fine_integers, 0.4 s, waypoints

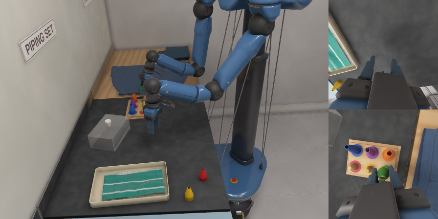R 480 -289 894, 37 -7 -93, -21 -98 0, 33. L 620 120 917, 5 -1 -100, -82 -57 -4, 46. Base. Camera 1080 1098 1692, -40 -75 -53, -86 51 -6
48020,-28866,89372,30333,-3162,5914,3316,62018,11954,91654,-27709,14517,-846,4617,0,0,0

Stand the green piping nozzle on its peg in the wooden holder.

47016,-29069,88738,30339,-3094,5870,2793,62073,11968,91604,-27704,14575,-1045,4617,-20,91,9
